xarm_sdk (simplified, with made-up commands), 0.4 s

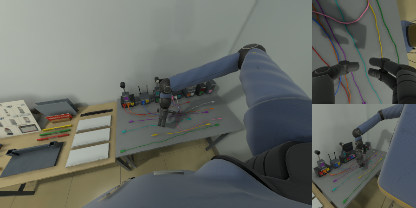R 553 -166 866, 1 3 -100, -90 43 1, 22, tips 0 -23 159, 15 22 160, -15 22 160. Base. Head -12 50. Camera 132 -23 1625, 62 -13 -77, -21 -98 0
arm.set_servo_cartesian([553.4, -166.3, 866.0, 179.7, 1.5, -115.4])
arm.set_gripper_position(122)
arm.move_thumb(0.0, -22.8, 158.8)
arm.move_index(15.2, 21.6, 159.9)
arm.move_middle(-15.2, 21.5, 160.1)
base.move(0.0, 0.0, 0.0)
head.move(-12.1, 50.1)

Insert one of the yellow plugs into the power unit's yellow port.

arm.set_servo_cartesian([492.3, -98.5, 836.1, 179.8, 1.9, -93.1])
arm.set_gripper_position(123)
arm.move_thumb(0.0, -23.5, 158.8)
arm.move_index(15.2, 21.5, 159.9)
arm.move_middle(-15.2, 21.6, 160.6)
base.move(0.1, 0.0, 0.0)
